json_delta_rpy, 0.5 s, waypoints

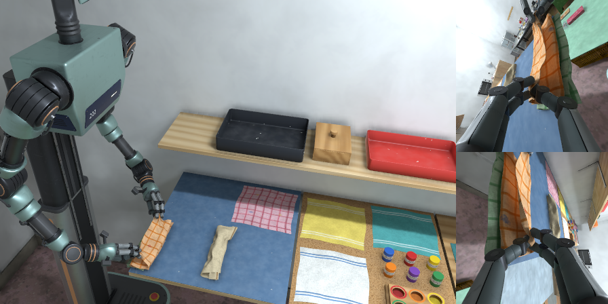R 222 -112 836, 70 56 -44, 53 0 85, 0, tips 0 -6 146, 12 4 148, -12 1 146. L 222 97 835, 58 -73 -35, -53 -1 -85, 0, tips 0 4 145, 12 -4 147, -12 -3 147. Base. Camera 754 -1015 1975, -18 80 -56, 97 23 2

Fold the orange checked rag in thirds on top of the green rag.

{"right": {"position": {"x": 6.0, "y": -17.2, "z": 8.5}, "rotation": {"roll": 0.1, "pitch": 0.0, "yaw": 0.0}, "grip": 0.11, "thumb": {"thumb_x": 0.0, "thumb_y": -13.6, "thumb_z": 0.1}, "index": {"index_x": 0.0, "index_y": 14.4, "index_z": -1.9}, "middle": {"middle_x": 0.0, "middle_y": 19.2, "middle_z": 0.6}}, "left": {"position": {"x": 5.8, "y": 17.2, "z": 7.5}, "grip": 0.11, "thumb": {"thumb_x": 0.0, "thumb_y": 16.4, "thumb_z": 0.2}, "index": {"index_x": 0.0, "index_y": -14.5, "index_z": -0.7}, "middle": {"middle_x": 0.0, "middle_y": -14.8, "middle_z": -0.7}}}
